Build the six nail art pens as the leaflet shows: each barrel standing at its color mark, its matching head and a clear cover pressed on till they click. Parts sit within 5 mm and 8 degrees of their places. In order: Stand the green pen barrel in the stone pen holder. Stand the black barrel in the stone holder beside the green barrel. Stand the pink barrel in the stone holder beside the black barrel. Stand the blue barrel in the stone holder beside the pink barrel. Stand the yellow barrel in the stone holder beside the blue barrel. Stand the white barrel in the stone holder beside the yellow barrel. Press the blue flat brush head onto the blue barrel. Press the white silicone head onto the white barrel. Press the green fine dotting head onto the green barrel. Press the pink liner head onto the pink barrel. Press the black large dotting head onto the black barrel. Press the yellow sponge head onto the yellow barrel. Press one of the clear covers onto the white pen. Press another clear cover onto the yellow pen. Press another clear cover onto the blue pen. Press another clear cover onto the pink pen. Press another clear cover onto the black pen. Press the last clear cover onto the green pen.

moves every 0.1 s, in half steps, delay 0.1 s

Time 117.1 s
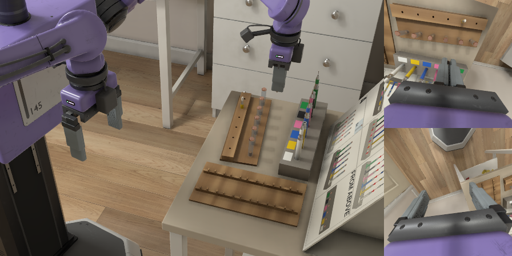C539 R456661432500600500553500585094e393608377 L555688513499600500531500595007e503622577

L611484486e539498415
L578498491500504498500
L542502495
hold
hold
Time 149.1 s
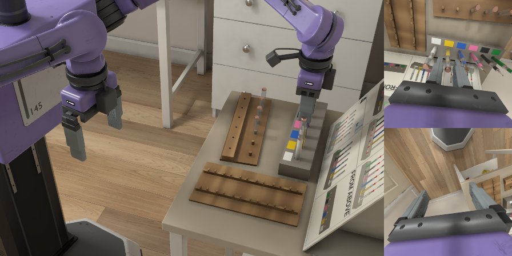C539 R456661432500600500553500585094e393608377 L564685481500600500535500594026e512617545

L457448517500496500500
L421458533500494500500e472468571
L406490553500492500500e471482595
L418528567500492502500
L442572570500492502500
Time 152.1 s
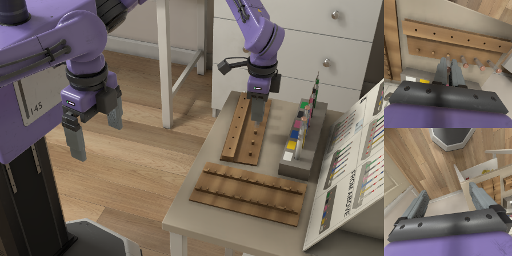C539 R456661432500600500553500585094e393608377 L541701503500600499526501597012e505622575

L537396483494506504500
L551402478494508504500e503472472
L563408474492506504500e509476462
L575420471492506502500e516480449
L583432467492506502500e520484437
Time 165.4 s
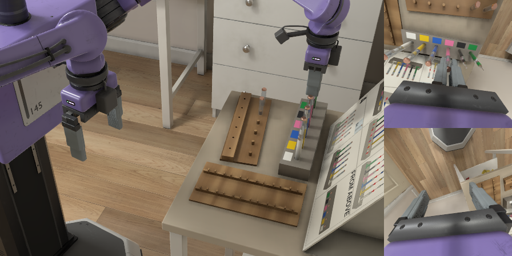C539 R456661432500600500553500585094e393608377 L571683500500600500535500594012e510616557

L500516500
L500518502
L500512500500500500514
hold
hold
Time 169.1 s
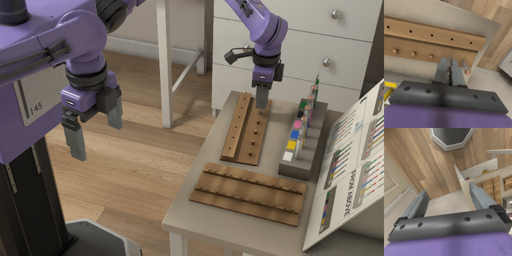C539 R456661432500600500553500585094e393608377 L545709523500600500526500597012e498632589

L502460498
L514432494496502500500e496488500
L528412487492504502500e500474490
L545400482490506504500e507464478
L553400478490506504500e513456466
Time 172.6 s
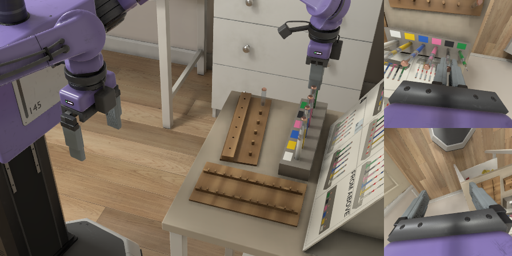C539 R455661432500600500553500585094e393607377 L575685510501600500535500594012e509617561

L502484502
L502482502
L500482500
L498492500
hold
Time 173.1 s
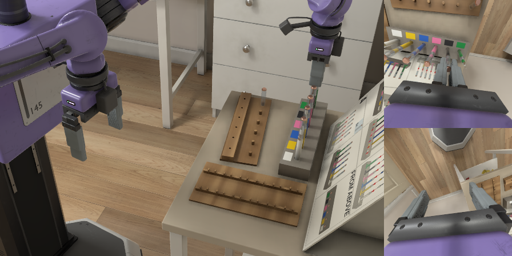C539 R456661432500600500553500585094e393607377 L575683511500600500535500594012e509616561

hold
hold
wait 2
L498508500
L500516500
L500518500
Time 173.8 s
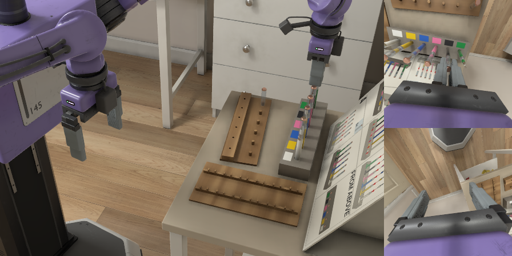C539 R456661432500600500553500585094e393607377 L575683511500600500535500594012e509616561

L500510500500500500514
L500504500
hold
hold
L500496500
L500478500e498500502
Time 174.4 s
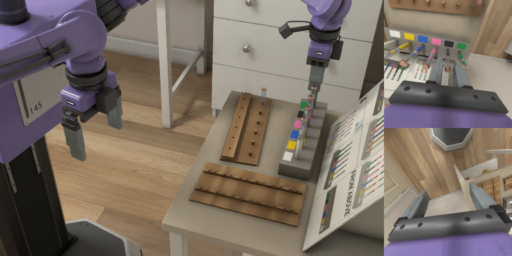C539 R456661432500600500553500585094e393607377 L575685511500600500535500594026e509617561

L494456504e492492508
L463442519500496500500e475482541
L429448540500494500500e457482577
L408488561500492500500e448502606
L407534573500492500500e452536612
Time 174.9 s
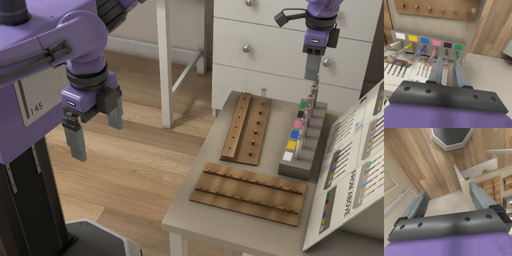C539 R456661432500600500553500585094e393608377 L568676514501600500533500594026e503615572

L421580573500492502500e460562603
L434604568502492502500e467586593
L440614564502492504500e469618585
L440608558502492502500e465648579
L457574541
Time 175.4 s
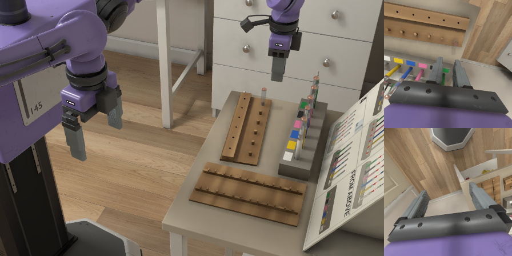C539 R456661432500600500553500585094e393608377 L554692528501600500528500596026e496629590

L477536521
hold
hold
hold
L500522500
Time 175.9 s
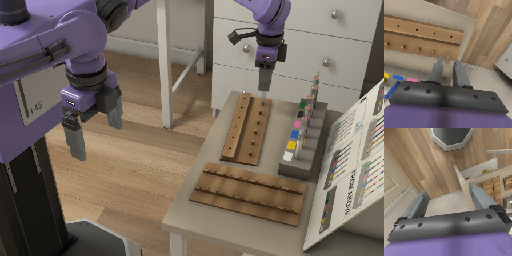C539 R456661432500600500553500585094e393607377 L548701533500600500526500597026e493643596

L500542500
L500550500
L500538500
L500520500
hold
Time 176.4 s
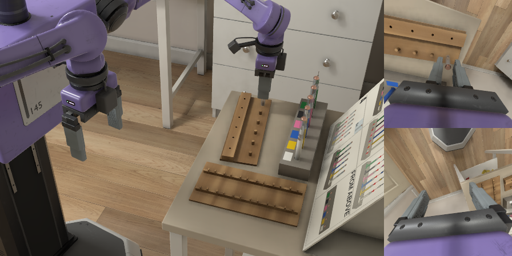C539 R456661432500600500553500585094e393607377 L548708533500600501526499597026e493643596

hold
L500500500498500500474
hold
hold
hold
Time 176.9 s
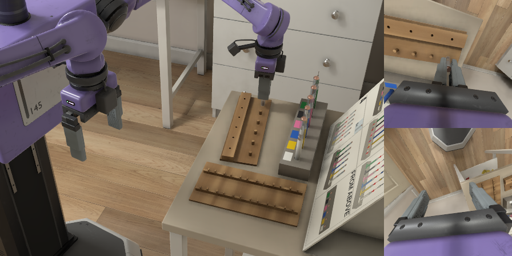C539 R456661432500600500553500585094e393607377 L548709533500600500526500597012e493644596

L500496500
L500480500
L502460498
L514432492496502502500
L530412487492504504500e515460482
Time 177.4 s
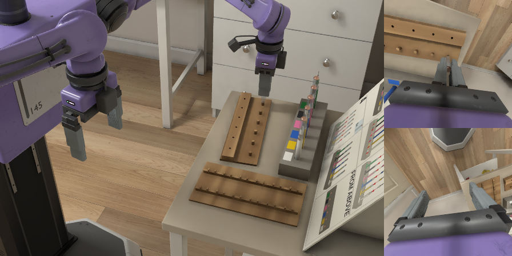C539 R456661432500600500553500585094e393607377 L548705533500600499526501597012e493644596

L547400482488506504500e521444473
L555400478488506504500e525434463
L563402476488506504500e528430455
L567408474488506504500
L573414472486508504500
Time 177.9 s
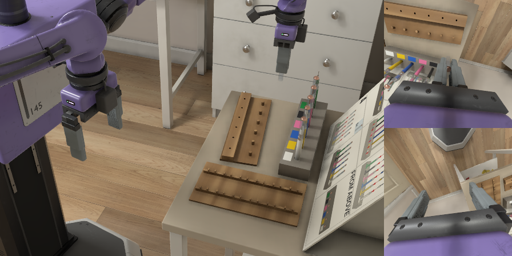C539 R456661432500600500553500585094e393608377 L559684529497600491530509595012e497632590

L579424469486508504500
L589448467486506504500
L589476467488506502500
L567496476490504500500
hold
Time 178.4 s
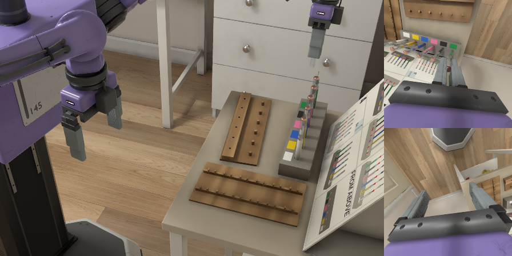C539 R456661432500600500553500585094e393608377 L577672522492598482534520592012e506621573

hold
hold
hold
L500512500
L500524500
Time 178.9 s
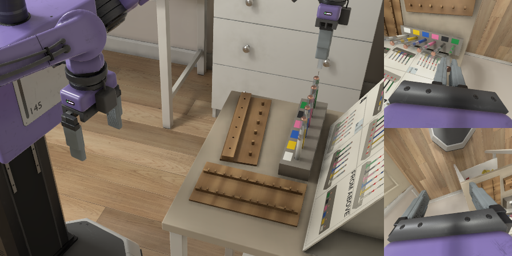C539 R456661432500600500553500585094e393608377 L579672522493598480535521591012e508621569

L500536502
L500536504
L500534504
L500528502
hold
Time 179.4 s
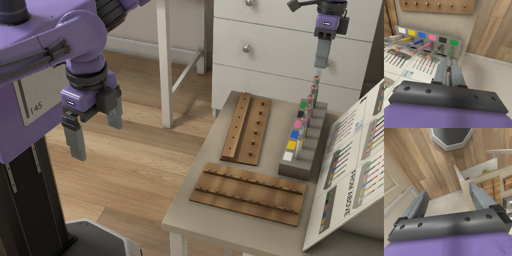C539 R456661432500600500553500585094e393608377 L579679522493598480535521591012e508623570

L500508500
hold
hold
hold
L498508496514500494500
L496518492528500491500e505488480
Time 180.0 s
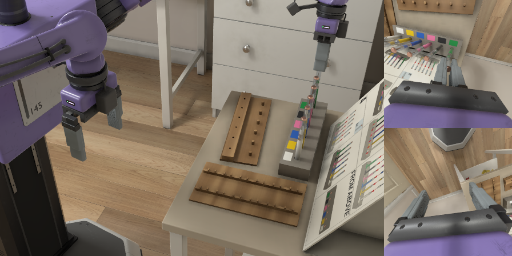C539 R456661432500600500553500585094e393608377 L579681522493598480535521591012e508624570

L496524488534500487500e507488476
L496526488528500489500
L498524494518500493500
L498520498
L500516502
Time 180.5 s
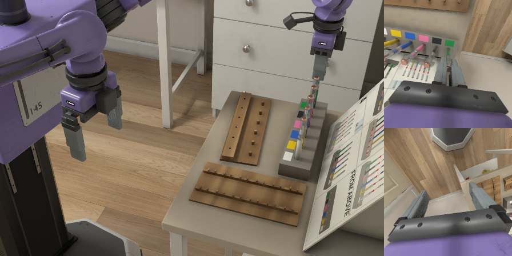C539 R456661432500600500553500585094e393608377 L579685520500600500535500594012e509621567

L500512502
L502498502
L502484502
L502480502
hold
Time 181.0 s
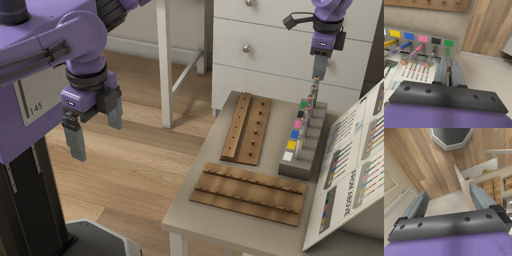C539 R456662432500600500553500585094e393608377 L579684520500600500535500594012e509620566

hold
hold
hold
hold
hold
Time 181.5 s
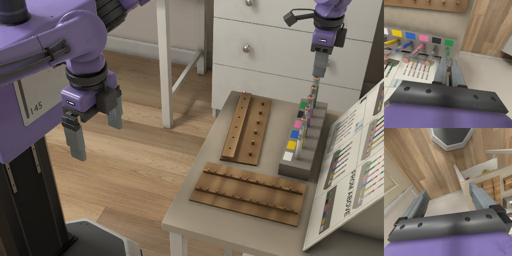C539 R456661432500600500553500585094e393608377 L579683520500600500535500594012e509620566

hold
L500508500
L500516500
L500518500
L500512500500500500514
hold
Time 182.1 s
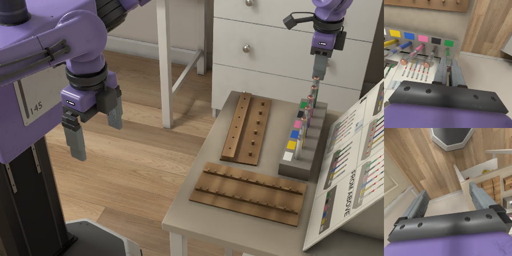C539 R456661432500600500553500585094e393608377 L579685520500600500535500594014e509621566

hold
hold
L500496500
L500478500
L496456504
L475440517
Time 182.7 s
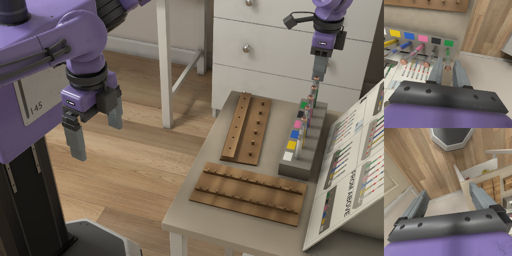C539 R456661432500600500553500585094e393608377 L579684520500600500535500594026e509621566

L455436536500500500534e466488557
L440438554e457498579
L436442566
L438448572
L435454574e455536579
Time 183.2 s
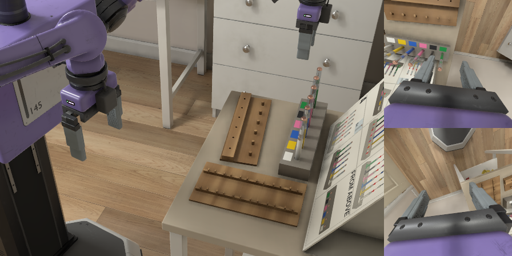C539 R456661432500600500553500585094e393607377 L569670530501600500535500594060e502619578

L434458572e459560577
L434462568e468578567
L452476548
L475488525
hold
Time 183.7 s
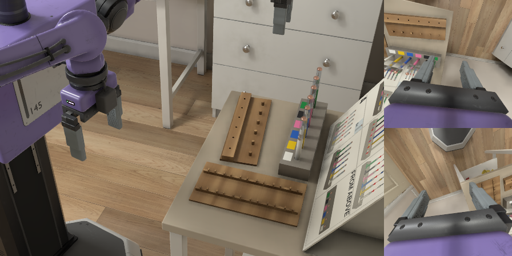C539 R456661433500600500553500585094e393608377 L556662543501600499535500594060e493631593

hold
hold
hold
hold
hold
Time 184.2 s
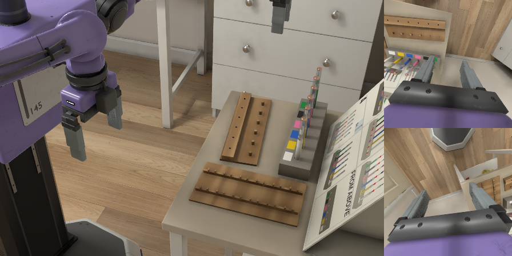C539 R456661432500600500553500585094e393608377 L556662544500600500535500594060e493631594

hold
hold
hold
hold
hold
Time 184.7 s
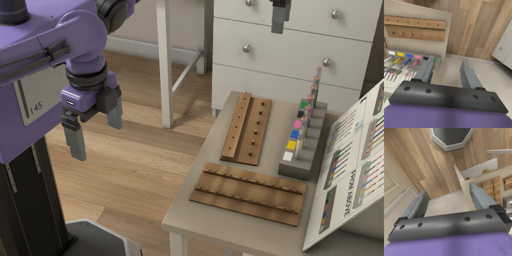C539 R456661432500600500553500585094e393608377 L556662544500600500535500594060e493631594

hold
hold
hold
hold
hold
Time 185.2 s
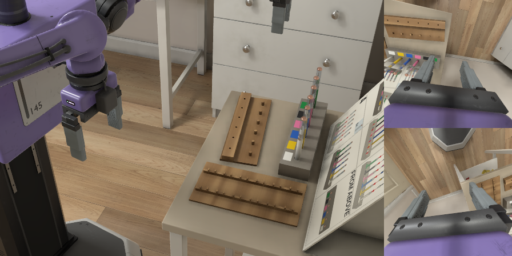C539 R456661432500600500553500585094e393608377 L556662544500600500535500594060e493631594

done
